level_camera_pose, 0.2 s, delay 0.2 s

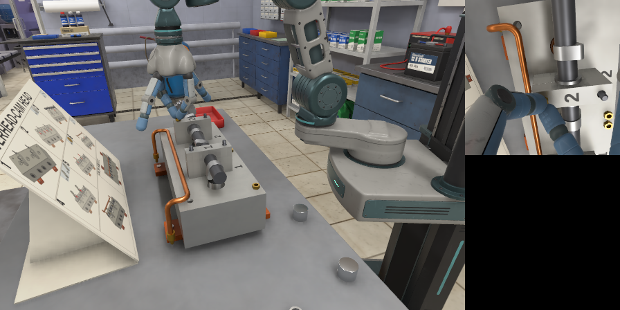R -140 234 670, -1 100 0, 83 0 -56, 0, tips 0 -7 155, 116 0 145, 0 8 155, -110 0 149. Base. Camera 413, -1 47 88, 100 3 0
R465559418499600500583500444000t500500500i500500500m500500500r500500500 B500500500

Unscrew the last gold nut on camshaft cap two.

R465558417500600500560500420023t500486503i508500493m500514503r486500489
